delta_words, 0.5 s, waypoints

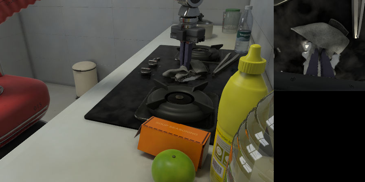R 188 322 856, 0 100 0, 64 -1 -76, 7. Camera 342, -1 44 90, 100 2 0

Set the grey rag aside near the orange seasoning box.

R left 52 down 3 near 16 tipaway 0 close 2
